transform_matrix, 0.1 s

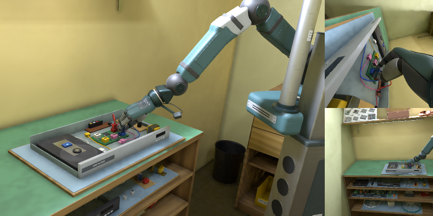R 98 682 45, 39 35 -85, -46 87 15, 1, tips 11 37 123, 15 61 125, 6 45 63. Base. Camera -881 891 490, 89 -31 -33, -29 -95 10
matrix: -0.797 -0.460 0.391 0.098 -0.332 0.875 0.354 0.682 -0.505 0.152 -0.850 0.045; gripper: 0.001; thumb: 0.011 0.037 0.123; index: 0.015 0.061 0.125; middle: 0.006 0.045 0.063
base: 0.000 0.000 0.000

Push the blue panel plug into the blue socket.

matrix: -0.823 -0.431 0.369 0.101 -0.313 0.887 0.339 0.682 -0.473 0.163 -0.866 0.035; gripper: 0.000; thumb: 0.017 0.062 0.112; index: 0.020 0.035 0.114; middle: 0.006 0.045 0.064
